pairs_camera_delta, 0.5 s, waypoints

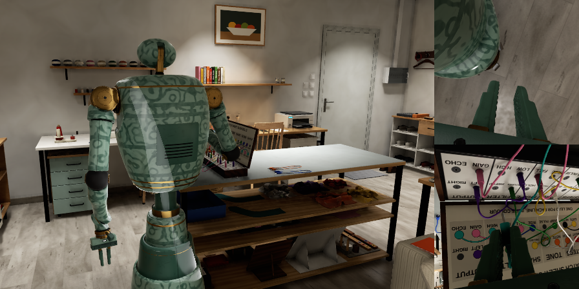R -4 5 2064, 49 51 70, -76 -14 64, 10. L -513 543 1572, 8 100 3, -87 9 -48, 20. Base. Camera 1404, 1 -98 -20

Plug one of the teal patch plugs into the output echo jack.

R: position x=+61 y=+86 z=-9 rotation rx=+0.1 ry=+25.9 rz=+3.9 grip=-10 | L: position x=+0 y=+0 z=+0
